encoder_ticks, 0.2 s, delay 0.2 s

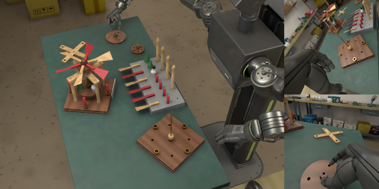R joints 66 85 -97 49 165 -60 -48, 419 -609 52, 7 57 -82, 99 -12 0, 20, tips 13 17 104, 12 62 106, 5 36 62, -9 34 55, -18 33 50. L joints 64 123 -50 129 134 -64 -38, 295 370 265, 0 0 -100, -71 70 0, 36, tips 12 -15 104, 18 -63 105, 3 -64 105, -10 -64 102, -23 -66 92. Torso joints 666. Base. Camera 764 866 1233, -21 -62 -75, -94 33 -1
2797,3016,949,2610,3927,1367,1501,20,13,17,104,12,62,106,5,36,62,-9,34,55,-18,33,50,2776,3451,1474,3515,3568,1325,1617,36,12,-15,104,18,-63,105,3,-64,105,-10,-64,102,-23,-66,92,666,0,0,2048

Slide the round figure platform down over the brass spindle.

2724,3009,1024,2585,3926,1362,1504,20,13,17,104,12,62,106,5,36,62,-9,34,55,-18,32,50,2776,3451,1475,3515,3568,1325,1618,36,12,-15,104,18,-63,105,3,-64,105,-10,-65,102,-23,-66,91,666,0,0,2048
